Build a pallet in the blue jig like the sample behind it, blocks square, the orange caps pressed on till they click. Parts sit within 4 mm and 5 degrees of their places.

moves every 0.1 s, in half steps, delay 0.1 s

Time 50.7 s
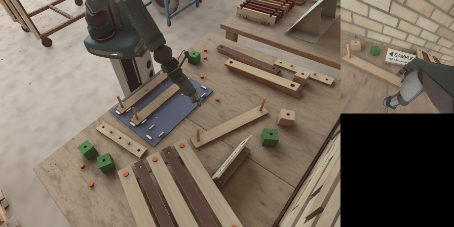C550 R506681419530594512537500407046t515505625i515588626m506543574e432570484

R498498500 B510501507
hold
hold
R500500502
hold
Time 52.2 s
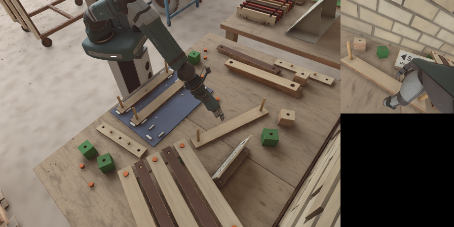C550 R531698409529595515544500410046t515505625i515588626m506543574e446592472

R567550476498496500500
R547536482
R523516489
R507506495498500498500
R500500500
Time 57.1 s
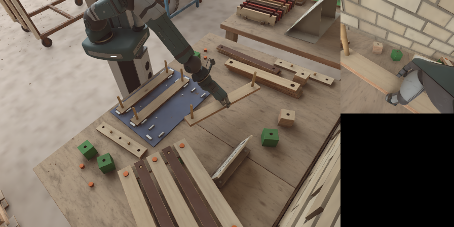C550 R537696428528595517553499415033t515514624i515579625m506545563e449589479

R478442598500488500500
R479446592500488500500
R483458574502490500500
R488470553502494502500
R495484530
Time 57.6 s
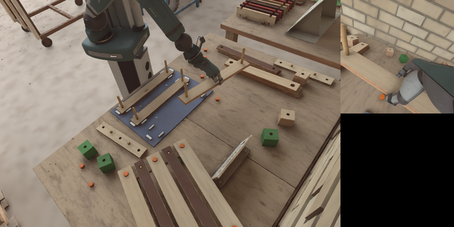C550 R530682450526595519561499421033t515514624i515579625m506545563e442572491

hold
hold
R502500502500500500500
hold
R500498500 B501500499
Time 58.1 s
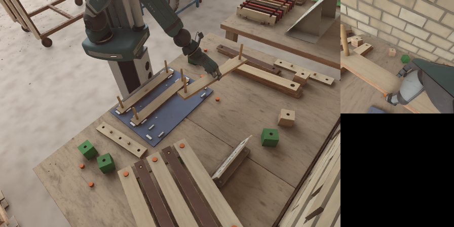C550 R530681454525595520562500422033t515514624i515579625m506545563e441570493

B508500496
B521500491
B536499484
B549499477
B557498474
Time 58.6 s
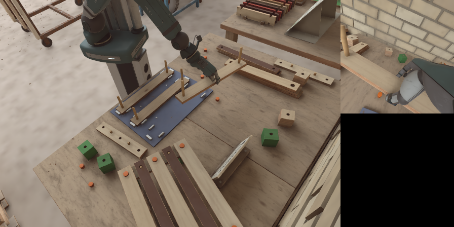C550 R526681444526595519560500420033t515514624i515579625m506545563e437570485

R498498500 B562498473
B560498474
B555499477
B546499481
R501498506 B533499486
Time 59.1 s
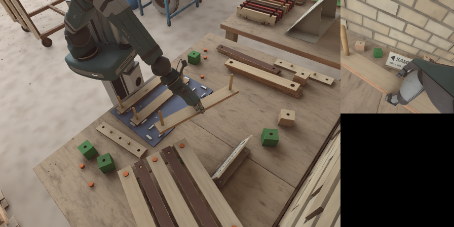C550 R505681403528595517553500415033t515514624i515579625m506545563e421570453

B518500492
R501498504 B507500504
B507500520
R502498502 B515500538
B524501554
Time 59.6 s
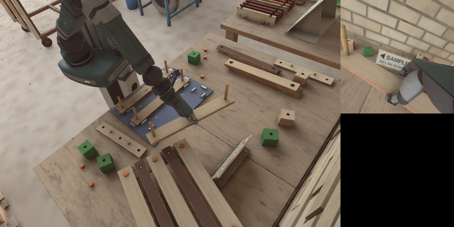C550 R500681394528595517552500415033t515514624i515579625m506545563e416570444

R498498498 B529501564
B530502568
R502498502 B527501564
B523501554
B517501538
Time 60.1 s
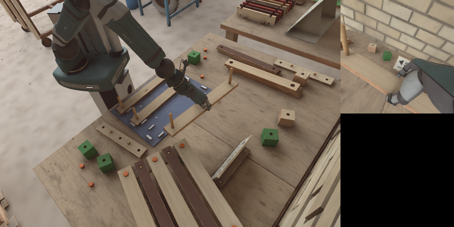C550 R514681411523595523569500428033t515514624i515579625m506545563e421570441

B509500521
R498498500
R498498500
hold
hold
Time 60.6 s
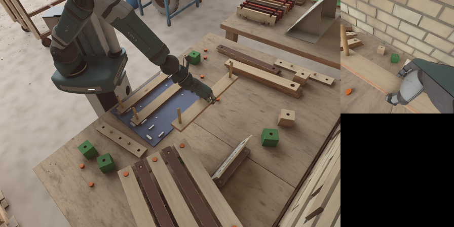C550 R518681417522595524574500433033t515514624i515579625m506545563e423570441

hold
hold
R493502503
R486510507
R473520512
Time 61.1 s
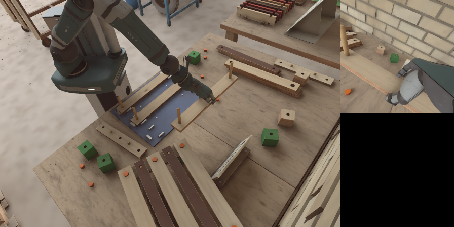C550 R517681417522595524574500433033t515514624i515579625m506545563e423570441

R463530518
R447542527
R435552533500500500500
R426560537
R421564540502498500500
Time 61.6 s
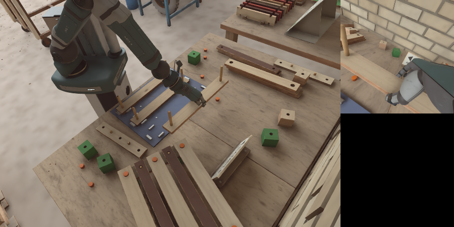C550 R506690422522594524574500433033t515514624i515579625m506545563e423569441

R424564538
R431558536
R444546529
R456534521
R470522514
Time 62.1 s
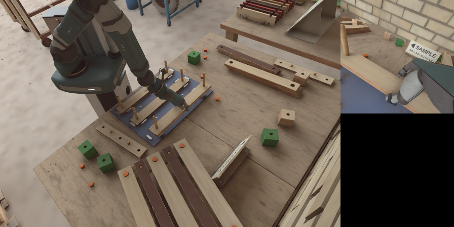C550 R488706430522594525575500434033t515514624i515579625m506545563e426573441

R481514510
R493506505500500500500
hold
hold
hold
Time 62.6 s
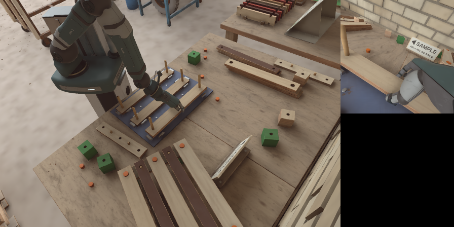C550 R483709432522594526575501434033t515514624i515579625m506545563e428575441

R502506502
R502512502
R502516502
R500514502
R500512502500500500500
R500512500
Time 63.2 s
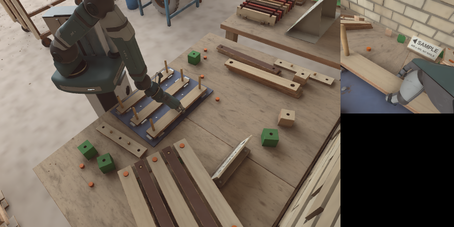C550 R484712432522594526575501434033t515514624i515579625m506545563e430578441

hold
hold
hold
hold
hold
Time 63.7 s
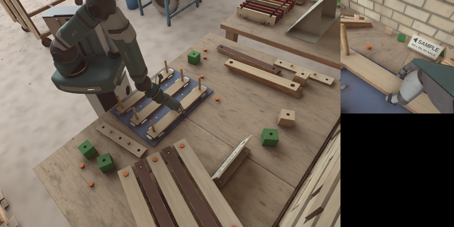C550 R484714432522594526575501434033t514514624i515579625m506545563e431579440

R500502500
R500506500t500517497i502483497
Rt500506500i501494500
Rt500499500i500501500
Rt500497500i500504500
Rt500496500i500505500
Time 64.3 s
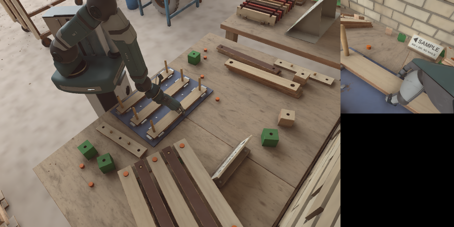C550 R484715432522594526575501434035t514512624i515579626m506545563e432580440

Rt500494500i500507500m500499505
Rt500496500i500505500m500500506
Rt501499500m500500506
R500498502i501500500m500500506
R500480502m500499505
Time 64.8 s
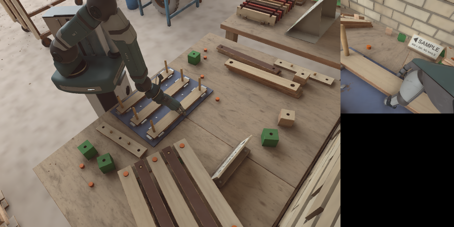C550 R484715432522594526575501434044t515507624i515587626m506544569e432580440

R498454500
R497424497m500500502
R494406490500502500500t500497500i500502500
R486412462500510500500
R476432431502520498500t500498500
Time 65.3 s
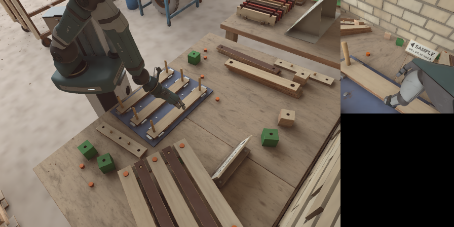C550 R483701432522594526575500434043t515507624i516587626m506543574e422569443

R465460408502528498500
R458480396503530497500
R450492394501530496500
R444494395500530498500
R437494396500532498500
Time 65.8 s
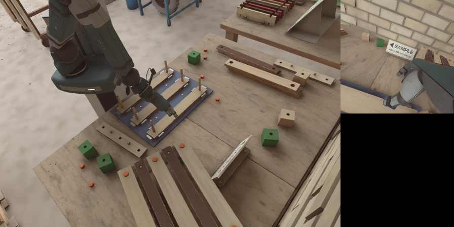C550 R475691409530593521558500418046t515505624i515588626m506543574e410562436

R432494399500532498500
R426494401500532498500
R421494404500530498500
R416494409498530498500
R413494413498530498500
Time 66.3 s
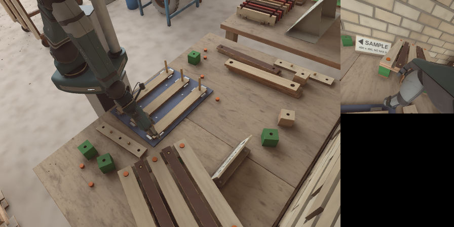C550 R459689384537592514533501406046t515505624i515588626m506543574e402561427

R408496418500532498500
R405496421500532498500
R402496427498530498500
R398494432498530498500
R393494437498530498500
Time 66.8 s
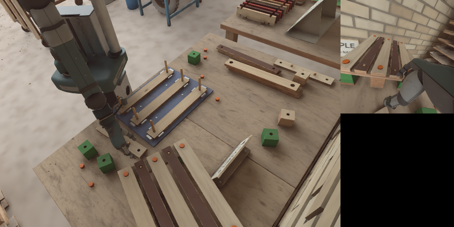C550 R438687363541591503507500400046t515505624i515588626m506543574e392560420

R390496443500530498500
R387496448500530498500
R387494454498530498500
R384494462498530498500
R381494465498532498500
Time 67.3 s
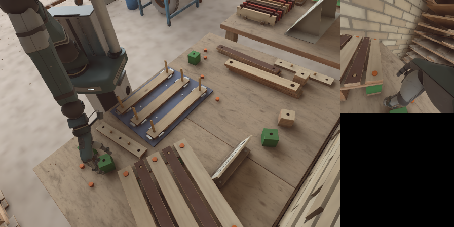C550 R412686349542590491480500402046t515505624i515588626m506543574e381559416

R381494471498530498500
R380494477498530500500
R378494485498530500500
R377494491498532498500
R378494497498532498500
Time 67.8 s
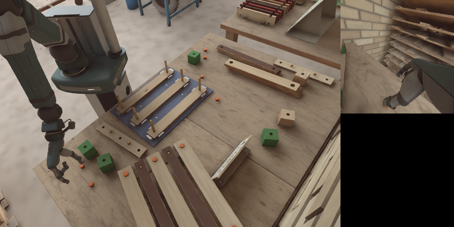C550 R383684341540589479454500411046t515505624i515588626m506543574e369558415

R379492500497532497500
R381492500496530499500
R388492497498528500500
R412494489498522498500
R441496481498514500500
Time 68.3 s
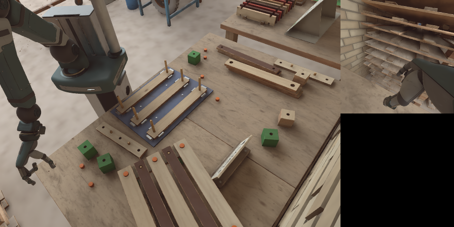C550 R353682339536587467432500427046t515505624i515588626m506543574e358558416

R469498485
hold
hold
hold
hold
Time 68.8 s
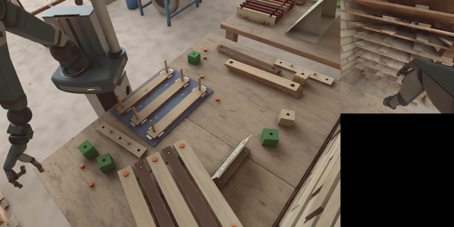C550 R346681336534587464428500431046t515505624i515588626m506543574e356559415

hold
hold
R500502500
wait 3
B497500500
B488500500
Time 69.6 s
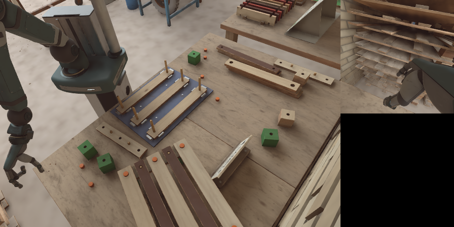C550 R346682336534587464428500431046t515505624i515588626m506543574e355559415

B474500500
B460500499
B449500497
R501498504 B442500497
B437501498
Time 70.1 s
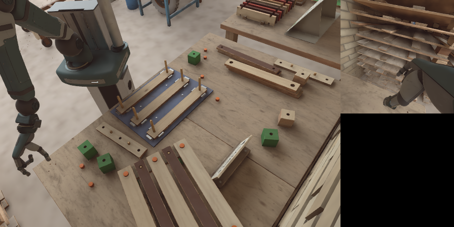C550 R349682351534587464428500431046t515505624i515588626m506543574e358559430

B434501498
B436500500
B442500502
B450500501
B461500499
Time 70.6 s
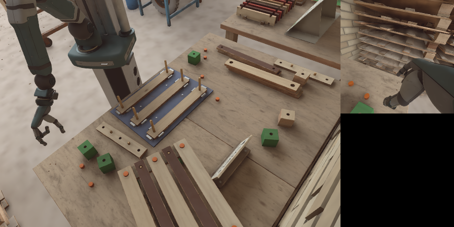C550 R354681383534587464428500431046t515505624i515588626m506543574e363559462

B473500500
B487500500
B495500504
B496500512
B493500522
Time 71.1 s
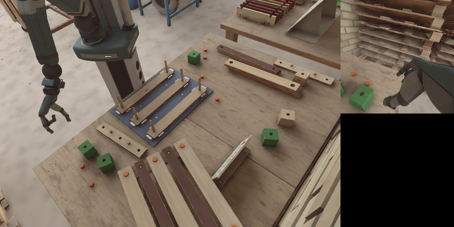C550 R355682395534587464428500431046t515505624i515588626m506543574e365559474

B488500531
B484500540
R502500500 B481499548
B478499555
B475499561
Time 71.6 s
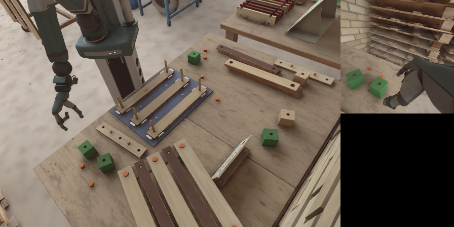C550 R372682400538587469436500423046t515505624i515588626m506543574e373559480

B473499567
B471498574
B469498579
R502500500 B467498581
B466498583
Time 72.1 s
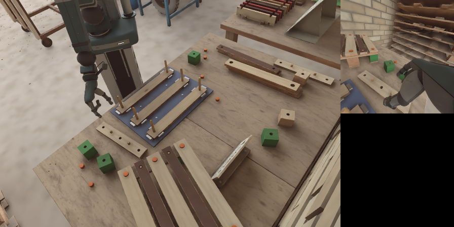C550 R407682417544587479457500410046t515505624i515588626m506543574e387559494

B466497585
B466497587
R500498500500500500500 B466497585
B467497581
R500500500 B468497580
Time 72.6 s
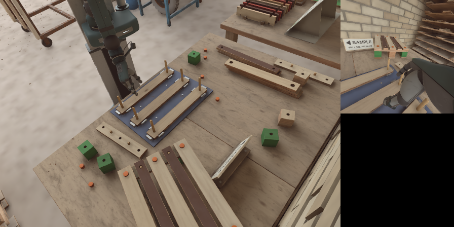C550 R441682449549587493487500401046t515505624i515588626m506543574e399559516

B469498575
B471498570
R498500500 B473498566
B476498561
B479498552
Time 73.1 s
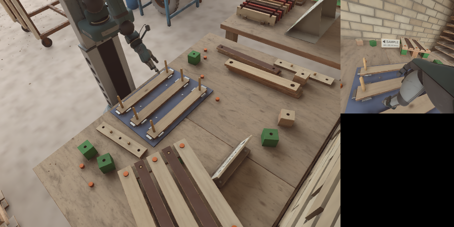C550 R462682485549587507514500401046t515505624i515588626m506543574e403559538

R500500498 B483499543
B486499535
R500500498 B489499527
B493499519
hold
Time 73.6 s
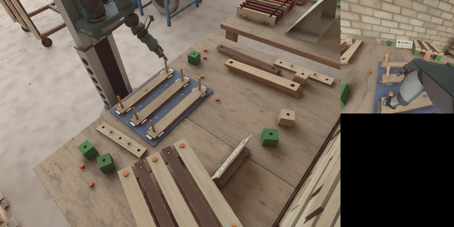C550 R469682506547587514529500404046t515505624i515588626m506543574e403559551

R500502498 B503499505
B511499508
R500500498 B521500515
B531500523
R504502499 B540501530
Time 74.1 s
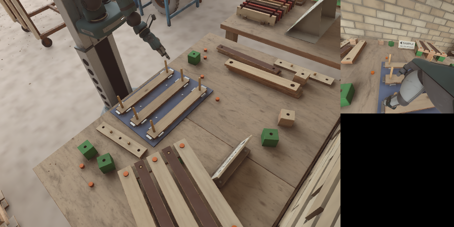C550 R473681507547587515531500405046t515505624i515588626m506543574e406559550

B549501535
B555502539
B561502543
B566503546
B570504547
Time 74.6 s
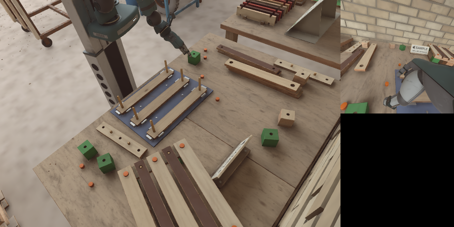C550 R503682507545587520542500409046t515505624i515588626m506543574e432559542

B572504548
B573504547
B572504545
B571504544
B567503541
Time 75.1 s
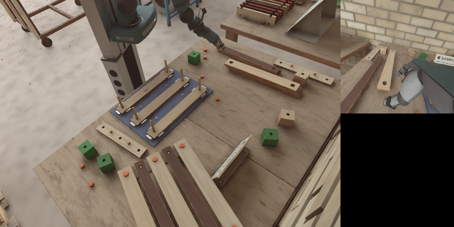C550 R547682514541587528556500417046t515505624i515588626m506543574e471559537

B562503538
B557503534
B550502530
B542502523
B532502519
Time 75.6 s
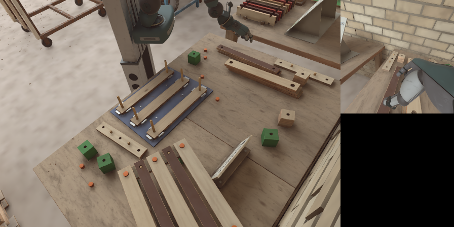C550 R583682525536587533567500426046t515505624i515588626m506543574e504559536

B523501513
R496498499 B513501506
hold
hold
hold
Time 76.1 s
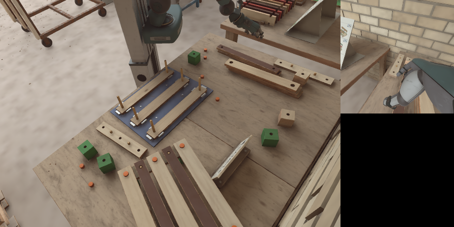C550 R594682528535587534570500429046t515505624i515588626m506543574e515559537

hold
hold
hold
hold
R497502479500504500500 B500500500
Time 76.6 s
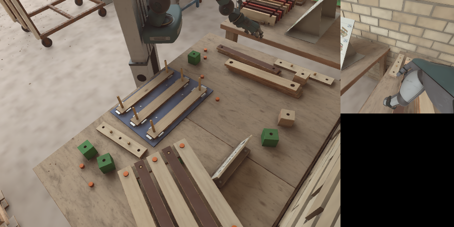C550 R594682529535587534570500429046t515505624i515588626m506543574e514559537

R494504454500510500500
R492508424500518500500
R489510403500522500500
R488512391500524500500
R486512388500524500500
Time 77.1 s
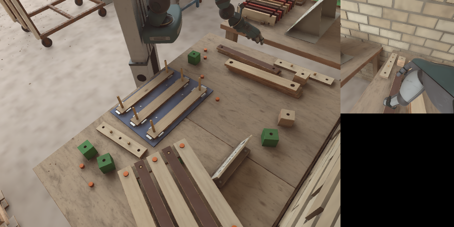C550 R593683515539587531562500422046t515505624i515588626m506543574e515560532

R486510388500524500500
R485512386500522500500
R485512384498522500500
R485512386498522500500
R485510386498522500500
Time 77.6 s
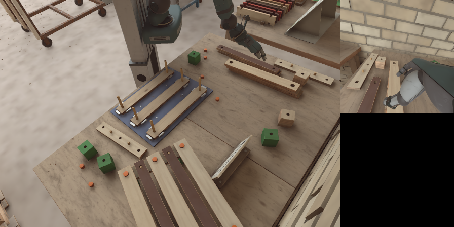C550 R590686487544587522545500411046t515505624i515588626m506543574e516564520

R485510386500520500500
R485510386500520500500
R483512385498518500500
R482512387498518500500
R484512388500516500500
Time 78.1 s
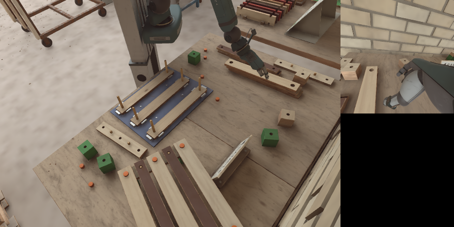C550 R588689458548587514528500404046t515505624i515588626m506543574e516571508

R484510388500516500500
R484510388498516500500
R484510388498514500500
R484512388500514500500
R484512388500514500500
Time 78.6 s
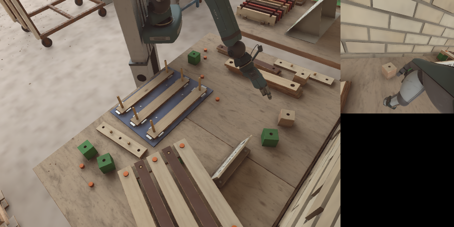C550 R586692429549587507514500401046t515505624i515588626m506543574e515580495

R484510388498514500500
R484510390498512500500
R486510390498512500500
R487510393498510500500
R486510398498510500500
